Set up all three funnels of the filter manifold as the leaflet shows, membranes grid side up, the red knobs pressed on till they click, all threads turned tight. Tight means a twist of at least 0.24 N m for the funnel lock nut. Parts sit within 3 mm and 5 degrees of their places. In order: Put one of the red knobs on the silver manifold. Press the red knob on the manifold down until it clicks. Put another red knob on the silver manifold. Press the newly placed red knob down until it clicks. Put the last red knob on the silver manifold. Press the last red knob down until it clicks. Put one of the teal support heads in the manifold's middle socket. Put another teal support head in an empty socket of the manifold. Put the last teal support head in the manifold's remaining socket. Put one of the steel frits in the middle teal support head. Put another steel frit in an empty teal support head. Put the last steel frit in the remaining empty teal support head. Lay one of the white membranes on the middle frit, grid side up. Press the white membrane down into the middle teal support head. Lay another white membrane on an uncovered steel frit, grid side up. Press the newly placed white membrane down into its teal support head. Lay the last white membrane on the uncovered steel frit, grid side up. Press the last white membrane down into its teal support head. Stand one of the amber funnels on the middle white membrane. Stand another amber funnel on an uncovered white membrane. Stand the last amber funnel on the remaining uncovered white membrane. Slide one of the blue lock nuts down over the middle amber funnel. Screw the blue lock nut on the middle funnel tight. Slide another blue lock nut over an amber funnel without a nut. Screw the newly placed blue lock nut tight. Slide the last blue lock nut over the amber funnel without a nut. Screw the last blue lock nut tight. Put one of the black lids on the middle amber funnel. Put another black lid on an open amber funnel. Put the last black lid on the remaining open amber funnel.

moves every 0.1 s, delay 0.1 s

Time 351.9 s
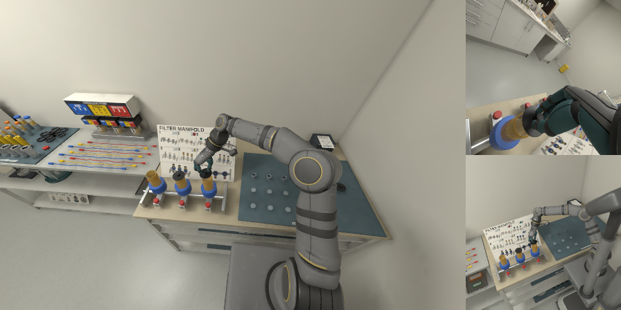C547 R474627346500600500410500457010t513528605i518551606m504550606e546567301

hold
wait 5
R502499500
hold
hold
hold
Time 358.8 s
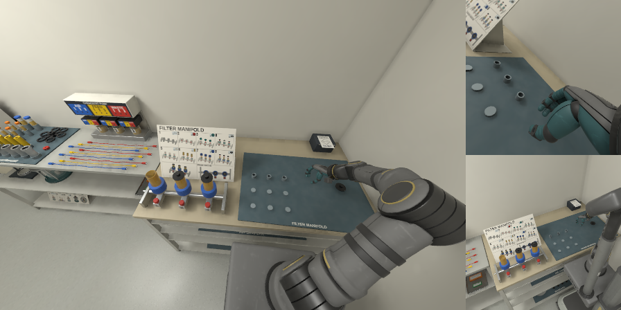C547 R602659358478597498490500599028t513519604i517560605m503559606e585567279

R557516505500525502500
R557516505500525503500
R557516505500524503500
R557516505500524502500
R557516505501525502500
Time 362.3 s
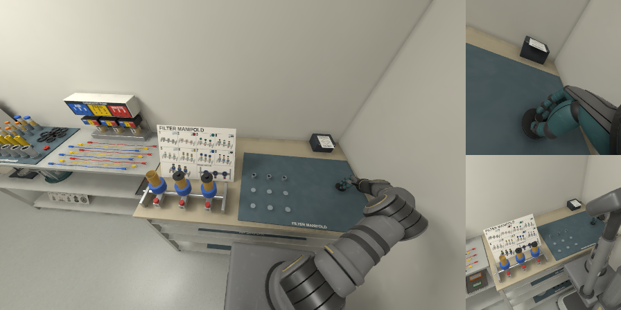C547 R648680363475595516555500584015t513525604i517553605m504553604e599595287

Rt500505499i500498499m500499501
hold
hold
hold
Ri500498500
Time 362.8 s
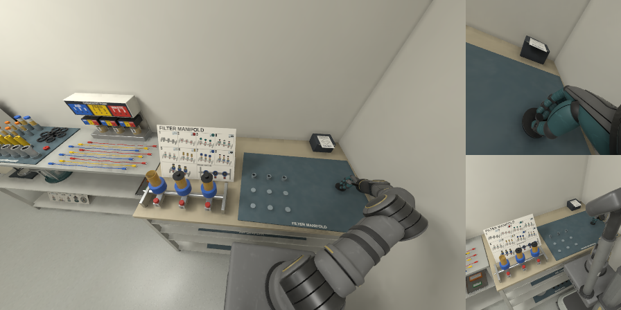C547 R648680363475595516555500584012t513527604i517552605m504552604e599594287

hold
R499500500
R499490500
R498477500
R495458500
R491443500500499500500t501502500
R484435500500498500500
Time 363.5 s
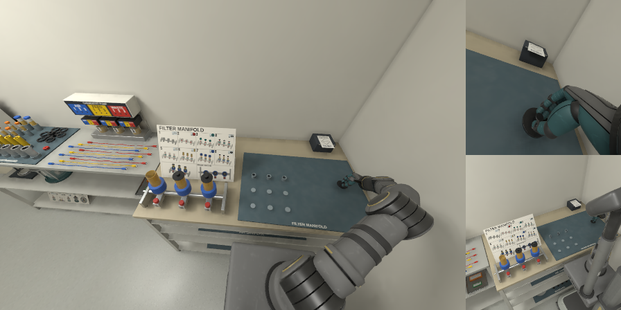C547 R646667363475595516554500584012t513527604i517552605m504552605e596587286

R478433499500497500500
R469436499500496500500
R461440498500495500500
R452447498499494500500
R446453498499493500500
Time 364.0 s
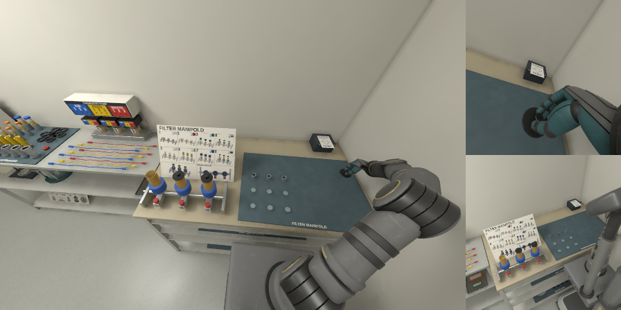C547 R632642362475596515549500587012t513527604i517552605m504552605e584568281

R441461498499493501500t500504499m500499500
R437466498500492501500i500497499
R433473498500492501500t501504499
R432478497500491500500
R430483497500491500500
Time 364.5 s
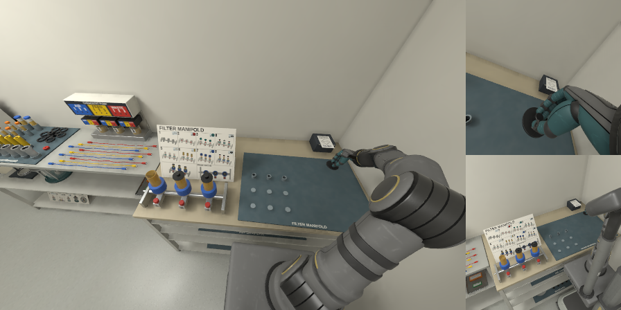C547 R606629361473596512539500592012t513528604i518552605m504551605e568555274

R430487497500491501500
R429490497500491501500
R428493497499491501500
R429495497499491500500
R428497497499491500500
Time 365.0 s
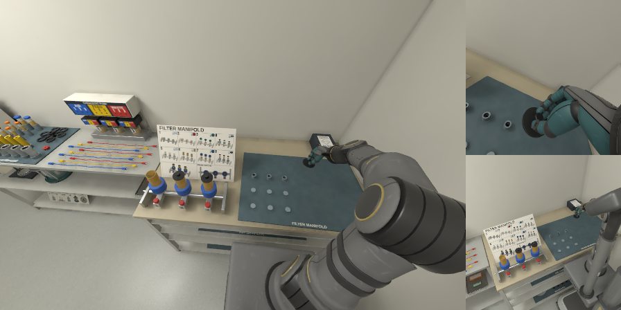C547 R579626359472596509529500596011t513528604i518552605m504551605e554549267

R429497498500491500500
R432497498500491501500
R452498498
R474499499
hold
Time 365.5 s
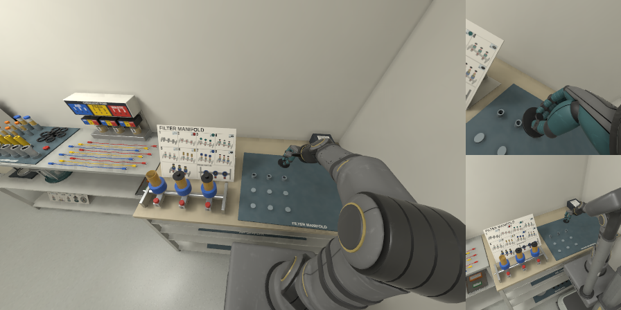C547 R555625358471595506519500598011t513528604i518552605m504551605e546548262

Rt501503500
hold
Ri500498500
Rt500504499i500497500m500499500
hold
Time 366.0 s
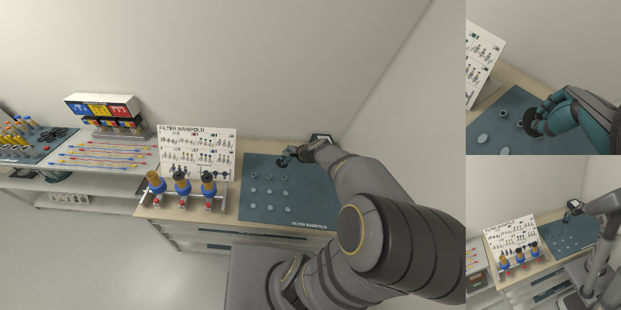C547 R555625358470595506519500598011t513528605i518552605m504551605e546548262

hold
hold
R479499500500497500500
R456498499500494500500
R436497498500492500500
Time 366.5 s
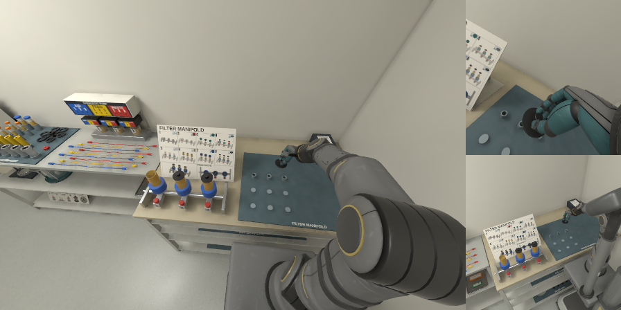C547 R550625358470595505516500599011t513528605i518552606m504551605e545548261

R429496497500491500500
R428497497500491500500t501504499i500496499m500499500
R428497497500491500500t501505499i500495499m500498500
R429497497500491500500t501506498
R429496498500491500500i499495498
